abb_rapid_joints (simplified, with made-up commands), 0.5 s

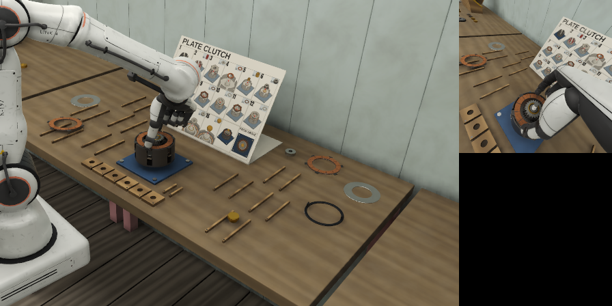R joints 18 -1 121 29 69 -92, 497 38 101, -18 26 -95, 81 59 0, 61, tips 22 11 177, 22 121 178, 9 64 89, -15 60 79, -31 59 72. Torso joints 391. Base. Camera -289 -957 802, 64 57 -51, 70 -71 7
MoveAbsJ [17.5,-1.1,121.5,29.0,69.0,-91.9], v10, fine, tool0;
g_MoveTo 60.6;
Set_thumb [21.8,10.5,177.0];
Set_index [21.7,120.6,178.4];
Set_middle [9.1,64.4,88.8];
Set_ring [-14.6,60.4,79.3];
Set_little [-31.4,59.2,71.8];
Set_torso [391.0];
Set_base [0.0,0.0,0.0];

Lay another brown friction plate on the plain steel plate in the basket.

MoveAbsJ [17.5,-1.0,121.7,29.4,68.5,-92.1], v10, fine, tool0;
g_MoveTo 44.7;
Set_thumb [21.7,12.1,176.9];
Set_index [21.7,120.1,178.4];
Set_middle [9.1,62.2,99.4];
Set_ring [-14.6,58.9,87.4];
Set_little [-30.5,58.7,77.4];
Set_base [0.0,0.1,0.0];
